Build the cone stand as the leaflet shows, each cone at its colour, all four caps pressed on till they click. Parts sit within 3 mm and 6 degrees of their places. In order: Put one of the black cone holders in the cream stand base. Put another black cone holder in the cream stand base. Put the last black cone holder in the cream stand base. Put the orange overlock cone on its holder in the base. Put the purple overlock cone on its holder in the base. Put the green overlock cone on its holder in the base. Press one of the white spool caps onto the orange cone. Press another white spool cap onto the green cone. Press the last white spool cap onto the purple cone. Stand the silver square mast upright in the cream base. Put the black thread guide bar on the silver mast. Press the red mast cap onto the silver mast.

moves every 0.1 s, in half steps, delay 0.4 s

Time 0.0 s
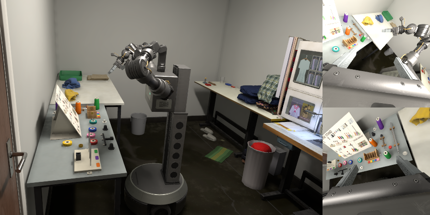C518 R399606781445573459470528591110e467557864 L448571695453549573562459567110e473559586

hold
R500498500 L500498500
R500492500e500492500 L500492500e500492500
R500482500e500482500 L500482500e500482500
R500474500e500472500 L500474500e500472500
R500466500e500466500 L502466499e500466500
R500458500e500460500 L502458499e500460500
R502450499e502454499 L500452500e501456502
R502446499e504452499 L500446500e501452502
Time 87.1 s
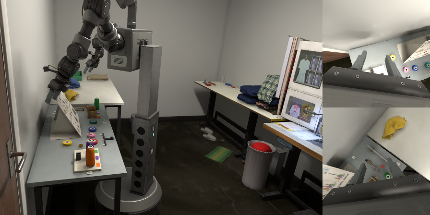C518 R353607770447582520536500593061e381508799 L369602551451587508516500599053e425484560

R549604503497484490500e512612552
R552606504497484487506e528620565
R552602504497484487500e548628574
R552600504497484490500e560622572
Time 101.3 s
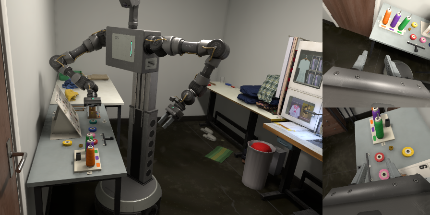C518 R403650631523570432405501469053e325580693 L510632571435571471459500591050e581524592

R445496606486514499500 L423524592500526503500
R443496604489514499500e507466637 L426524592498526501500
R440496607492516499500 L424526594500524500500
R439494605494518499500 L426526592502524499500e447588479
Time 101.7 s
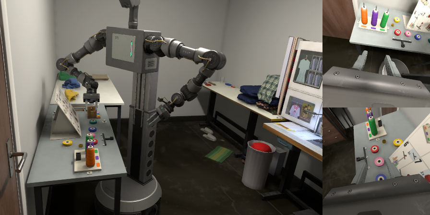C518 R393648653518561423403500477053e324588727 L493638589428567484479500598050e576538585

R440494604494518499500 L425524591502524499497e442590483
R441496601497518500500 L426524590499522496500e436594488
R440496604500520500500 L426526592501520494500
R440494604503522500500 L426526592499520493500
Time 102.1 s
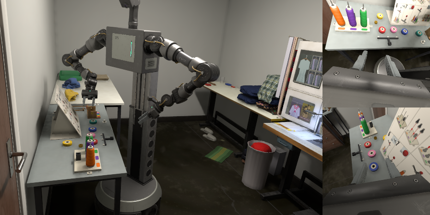C518 R382647675510556418401500488053e325581754 L477643608425567497497500600050e569555581

R440496607504524502500 L427526591500518490500
R439496605506524501500 L429526590500518490500e407594517
R440498604509524498500e510452544 L429526590498518488500e399590522
R438498603512526498500e511452538 L428526588498516488500e392586530
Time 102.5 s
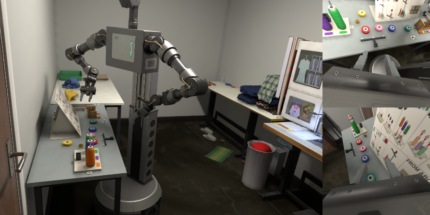C518 R371646694501555416400500499053e326570770 L464648625427568507510500599047e555574579

R435498603512528498500e508454532 L428526588497514487497e386578535
R432498603513528497500 L431526589496514485497e376566535
R431498601515528496500 L431526589496516485500e362550531
R425500598516530494500 L429528590494516484500
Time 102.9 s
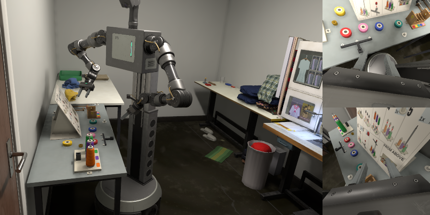C518 R357645718486559421402500518053e328559780 L447654646435574517525500597047e537594583

R420500595518532493500 L428528588494514484500
R418500586519530492500 L431526583494512484500e398538574
R417500579519528492500 L437526581494510484500e437550612
R412500573518530490500 L441528580493510482500e454552639
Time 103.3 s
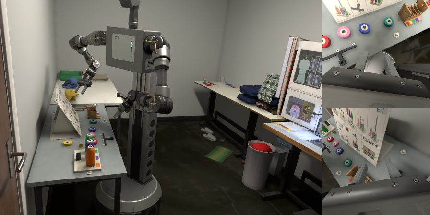C518 R344644740473567431407501537053e329549785 L433660665444580521535500594044e512608590

R409502565517530489500 L443528581492512484500e451540644
R408502558515530487500 L446528579492512484500e442522628
R419502549515526487500 L454528567493510485500
R437502537512520490500 L473528546495506488500
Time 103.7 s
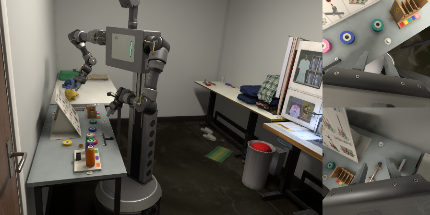C518 R327644757464577447417500556053e328538786 L418665682455587521542500591044e489617605

R455500524509514492500 L496526524496504493500
R477498513505508496500 L509518511
hold
hold
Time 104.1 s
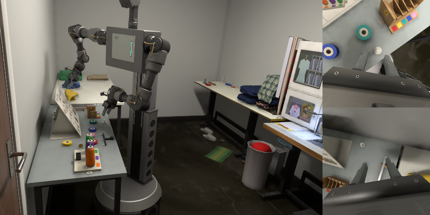C518 R309645769462585462430500571053e327526786 L408671698467592519549500587044e478622631

hold
hold
hold
hold
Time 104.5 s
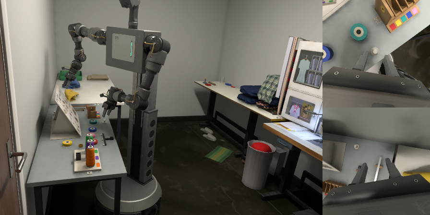C518 R305645772463587467433500575053e327523785 L409674700469593518550500587044e475621634

R503498497
hold
hold
hold
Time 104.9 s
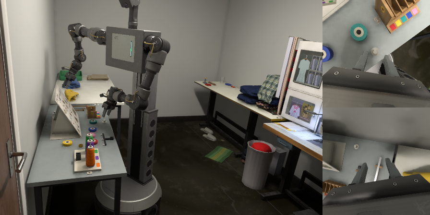C518 R304645772463587467433500575053e327523785 L408674700469593518550500587044e475621634

L493518504500500500493
L487534506500502500490
L485542504
L490540503500500500500e490496503
L496536501e505502509
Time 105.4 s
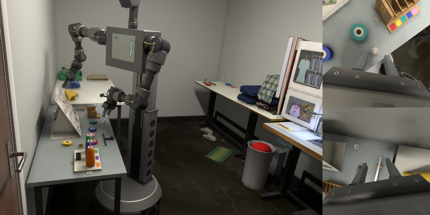C518 R305645772463587467433500575053e327523785 L409674700469593518550500587044e475621634

R502500499 L501532502e506504508
L502518499
L500506500
hold
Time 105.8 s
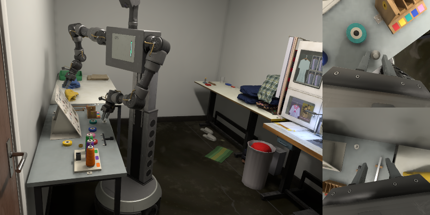C518 R305645772463587467433500575053e327523785 L406682701469593518550500586034e470620633

L500500500500500500473
hold
hold
hold
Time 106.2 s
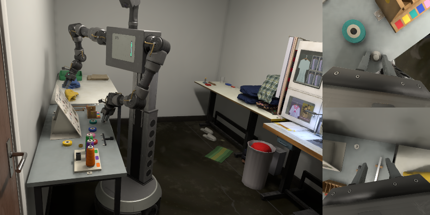C518 R305645772463587467433500575053e327523785 L406686701469593518550500587034e471620634

hold
hold
L500474500
L501446494500498500500
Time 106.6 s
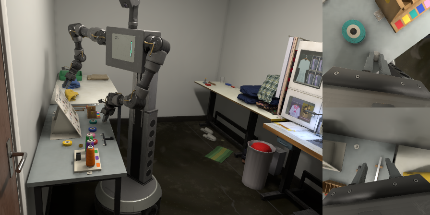C518 R305645772463587467433500575053e327523785 L406686701469593518550500587015e471620634

L497430468500490500500
L494434440500480500500
L490448410501472502500
L490464391500466503500e554510481
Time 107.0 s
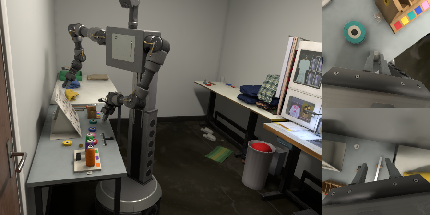C518 R305645771463587467433500575053e327523785 L406685701469593518550500587015e472620634

L491474380500464503500
L494474380500462503500
L500474381500462503500
L507474383498464501500
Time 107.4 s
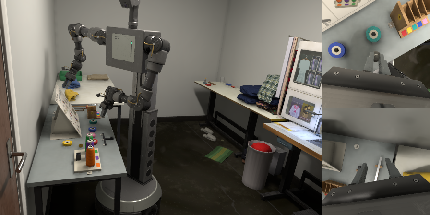C518 R305645772463586466433500575053e327523785 L404672690466593515539499592015e479622633

L512474383498464501500
L518474384498464501500
L525472383498462501500
L531472386498464501500
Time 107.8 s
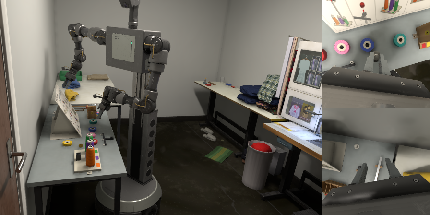C518 R305645771463587467433500575053e327523785 L403666666462592506514500599015e490624631

L535472385500464500500
L538474388500464500500
L540474389499462498500e496500542
L542472387497462500500e488498526
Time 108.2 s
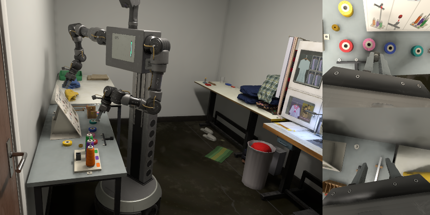C518 R305645771463587467433500575053e327523785 L407660639461592494486500599015e499625637

L543472386499464498500e475498520
L543472389500464500500e467496507
L540472389499464498500e461498488
L538472388499464498500e460498468
